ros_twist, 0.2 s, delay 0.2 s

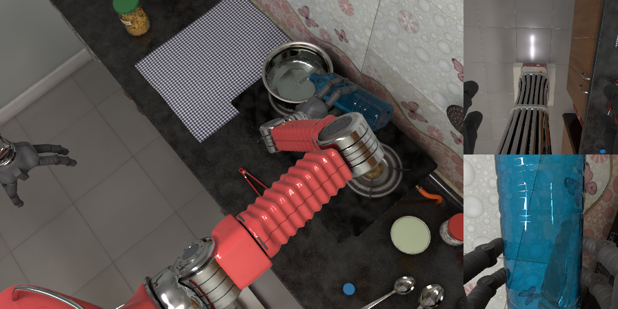R 214 -796 301, -10 -97 -23, -28 25 -93, 73, tips 19 -42 146, 18 47 147, -18 46 147, -18 -42 147. L 467 -63 507, 0 0 -100, 0 -100 0, 126, tips 18 74 147, 18 -74 147, -18 -74 147, -18 74 147. Camera -130 -307 1454, 34 -12 -93, -62 -77 -13

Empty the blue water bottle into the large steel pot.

right_twist: {linear: {x: 0.004, y: 0.004, z: 0.010}, angular: {x: -0.05, y: 0.17, z: 0.00}}
right_gripper: {position: 0.058}
right_thumb: {thumb_x: 0.000, thumb_y: 0.000, thumb_z: 0.000}
right_index: {index_x: 0.000, index_y: 0.000, index_z: 0.000}
right_middle: {middle_x: 0.000, middle_y: 0.000, middle_z: 0.000}
right_ring: {ring_x: 0.000, ring_y: 0.000, ring_z: 0.000}
left_twist: {linear: {x: 0.000, y: 0.000, z: 0.000}, angular: {x: 0.00, y: 0.00, z: 0.00}}
left_gripper: {position: 0.126}
left_thumb: {thumb_x: 0.000, thumb_y: 0.000, thumb_z: 0.000}
left_index: {index_x: 0.000, index_y: 0.000, index_z: 0.000}
left_middle: {middle_x: 0.000, middle_y: 0.000, middle_z: 0.000}
left_ring: {ring_x: 0.000, ring_y: 0.000, ring_z: 0.000}
